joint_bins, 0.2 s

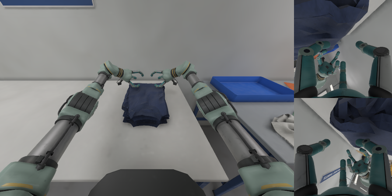R joints 83 9 -38 29 -118 73 26, 807 -69 171, 52 68 -52, -77 64 6, 74, tips 0 -45 147, 39 22 147, -39 23 147. L joints 82 8 -36 29 -121 74 26, 805 66 171, 52 -68 -52, 77 63 -7, 74, tips 0 45 147, 39 -23 146, -39 -22 146. Torso joints 264. Base. Head 0 36. Camera 116 0 496, 81 0 -59, 0 -100 0

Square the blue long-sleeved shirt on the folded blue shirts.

131 128 124 129 126 132 125 133 128 128 128 128 128 128 128 128 128 132 128 124 125 126 132 122 133 128 128 128 128 128 128 128 128 128 128 128 128 128 128 128
